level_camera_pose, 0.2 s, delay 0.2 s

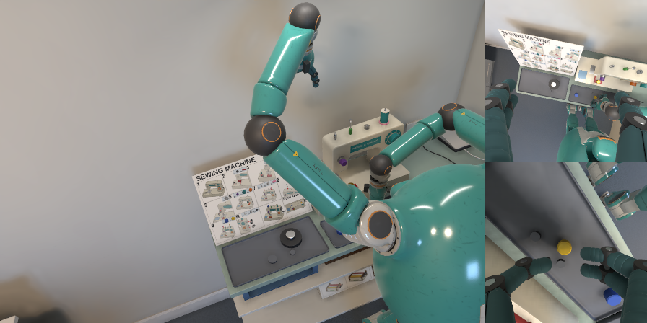R 328 1085 863, 0 100 0, -29 0 -96, 33, tips 0 -26 129, 12 25 131, -12 25 131. L 63 535 891, -14 96 24, 90 2 44, 126, tips 0 75 145, 12 -74 147, -12 -74 147. Base. Camera 1136, -11 65 75, 99 17 0
R582771466500600500471500404033t500500500i500500500m500500500 L516634473486596524590502544126t500500500i500500500m500500500 B500500500

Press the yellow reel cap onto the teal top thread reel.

R582780467500600500471500404033
